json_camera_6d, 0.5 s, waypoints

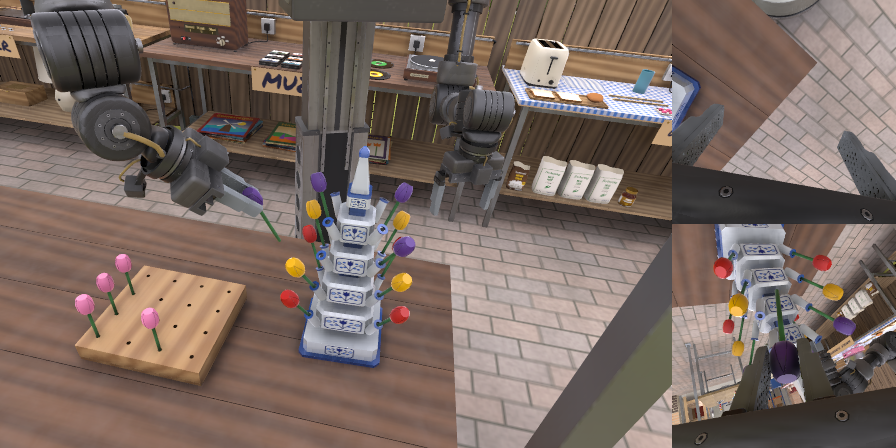R -127 -35 613, 62 38 69, -28 -72 64, 26. L 264 -39 878, -7 81 59, 96 -11 26, 110. Camera 691, 7 -81 -59
{"right": {"position": [-0.127, -0.035, 0.613], "rotation": [-0.734, 0.589, 0.337, -0.280, -0.715, 0.640], "gripper": 0.026}, "left": {"position": [0.264, -0.039, 0.878], "rotation": [-0.275, -0.582, 0.765, 0.959, -0.112, 0.260], "gripper": 0.110}}

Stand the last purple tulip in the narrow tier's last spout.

{"right": {"position": [-0.066, -0.016, 0.597], "rotation": [-0.716, 0.531, 0.452, -0.166, -0.759, 0.629], "gripper": 0.020}, "left": {"position": [0.264, -0.039, 0.878], "rotation": [-0.275, -0.582, 0.765, 0.959, -0.112, 0.259], "gripper": 0.110}}
